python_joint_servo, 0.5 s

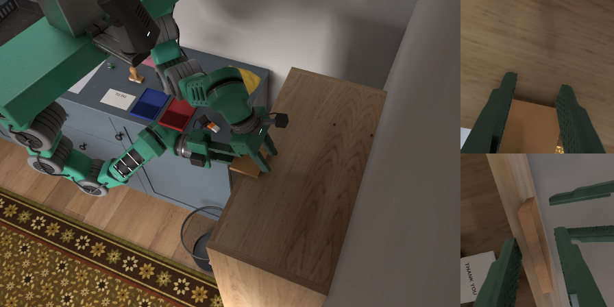R joints -28 -13 40 115 155 60 79, 523 5 1155, 94 35 0, 0 0 100, 34. L joints -26 49 64 22 99 151 -33, 594 20 1180, 41 11 -90, 25 -97 0, 40. Torso joints 266. Base. Camera 866 -420 2010, -37 41 -84, 79 61 -6
right.servo_j([-0.481, -0.224, 0.692, 1.999, 2.706, 1.052, 1.381])
right.gripper.move(0.034)
left.servo_j([-0.454, 0.852, 1.122, 0.379, 1.737, 2.640, -0.570])
left.gripper.move(0.040)
torso.move(0.266)
base.move(0.000, 0.000, 0.000)

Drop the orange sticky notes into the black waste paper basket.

right.servo_j([-0.480, -0.207, 0.693, 1.982, 2.704, 1.052, 1.385])
right.gripper.move(0.000)
left.servo_j([-0.454, 0.854, 1.119, 0.380, 1.738, 2.639, -0.568])
